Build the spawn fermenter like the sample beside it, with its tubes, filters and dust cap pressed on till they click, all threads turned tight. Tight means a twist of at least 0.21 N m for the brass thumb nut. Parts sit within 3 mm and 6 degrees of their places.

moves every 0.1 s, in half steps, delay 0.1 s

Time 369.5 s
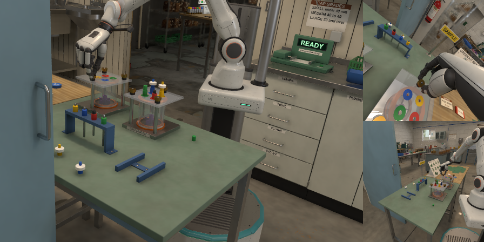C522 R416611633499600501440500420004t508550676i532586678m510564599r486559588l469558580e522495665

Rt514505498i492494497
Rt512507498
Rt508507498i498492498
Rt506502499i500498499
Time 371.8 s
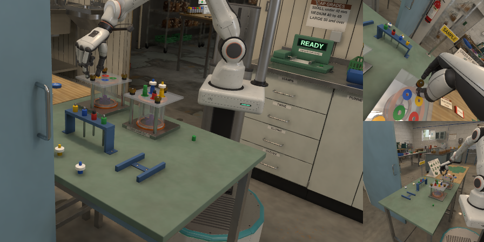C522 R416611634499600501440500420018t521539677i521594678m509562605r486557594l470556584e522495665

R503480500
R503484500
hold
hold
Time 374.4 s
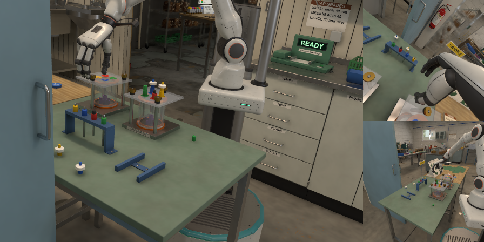C522 R426603604500600502445501417068t522524676i534613678m509612678r486557594l470556584e530491657

R535514405499494501500t500508500i500488500m500488500
R535514402499494501500t500508500i500488500m500489500
R534512404497494500500t500509500i500488500m500489500
R535512405497494500500t500509500i500493500m500495500
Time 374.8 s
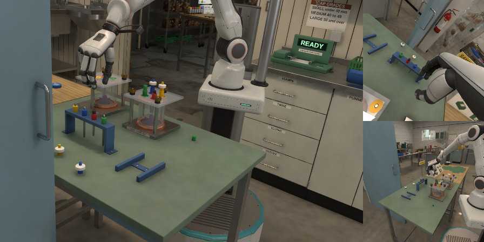C522 R432606586499600502448501414046t522532677i534600678m509599678r486557594l470556584e530492652

R535512405497494500500t500508500i500494500m500495500
R535512405497496500500t500503500i500496500m500496500
R532512405497496500500t500499500i500499500m500500501
R534512407497494500500t500503499i499497499m500498499r500500499l500500499
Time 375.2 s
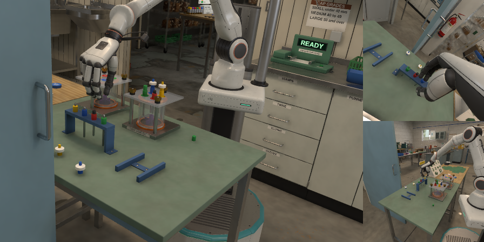C522 R440609562500600502452502412031t522540677i534592678m509592678r486557594l470556584e528495643

R531510415499494501500t500499500i500499500m500499500r500501500l500500501
R527508429499496501500t500503499i500498499m500497499r500500499l501500500
R518504454t500506499i500497499m500497499r500501496l500501497
R508500482t500509498i499496499m500496499r500500496l501500496
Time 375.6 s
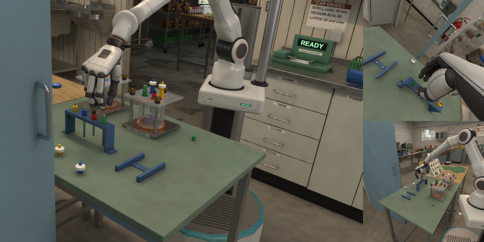C522 R446612547500600502455502411027t522542676i534590677m509591677r486557593l470556584e528498637

Rr500500496l501501496
Rt500495501i500503501m500503501r500500499l501500500
Rm500504501r500500503l500500503
Ri501504501m500503501r500500503l500498504
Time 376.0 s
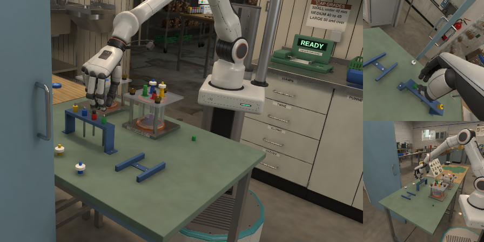C522 R446612546500600501455501411025t522544676i533590678m509591677r486557590l470556581e528498636

Rr500500503l500500503
Rr500500502l500500502
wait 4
R501498504
hold
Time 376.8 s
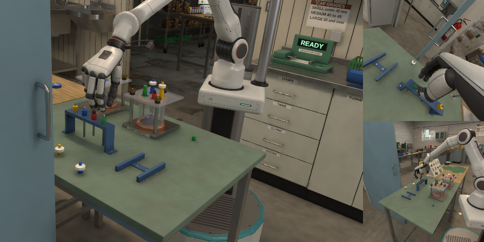C522 R446612546500600501455501411028t522542676i534591678m509591678r486557594l470556585e527498636

hold
hold
R499520501
R499544501
R500550503
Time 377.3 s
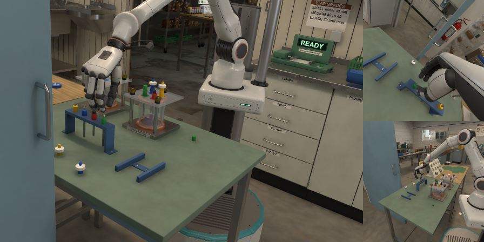C522 R446613547500600501455501411028t522542676i534591678m509591678r486557594l470556585e527499635

R501538501
R501528501
R501518501
R501508501
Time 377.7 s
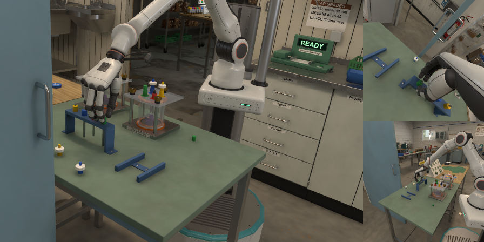C522 R445623547500600501455501411028t522542676i534591678m509591678r486557594l470556585e524501633

hold
hold
hold
Rt500504500i500495500m500495500
hold
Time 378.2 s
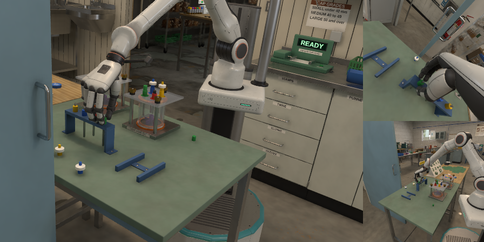C522 R445624547500600501455501411027t522542676i534590678m509590678r486557594l470556585e523502632

Ri500495500m500495500
Rt500503500i500495500m500495500
Ri500495500m500495500
Rt499503501i500495500m500495500
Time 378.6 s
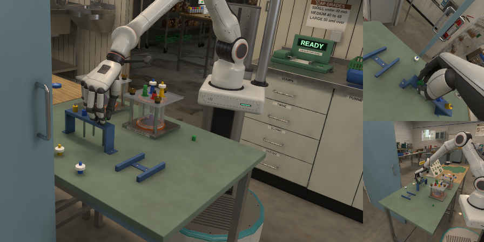C522 R445624547500600501455501411015t522547676i534583678m509583678r486557594l470556585e523502632

Rt499503501i500495500m500495500
Rt500504500i500499500m500495500
Rt500502500i499498500m500499500
Rt501507498i499496499m500498499r500500499l501500499
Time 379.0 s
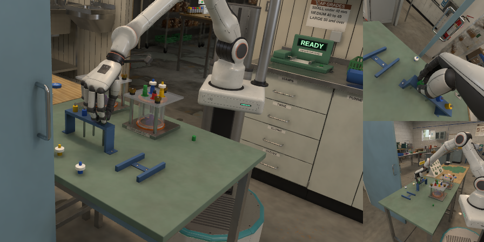C522 R445624547500600501455501411011t521548677i534581679m509579679r486557594l470556585e523502633

Rt501512496i499493497m499496497r500500496l501500496
hold
Rt501512497i498492498m500494498r500500496l501501496
Ri498492498r500500496l501501496
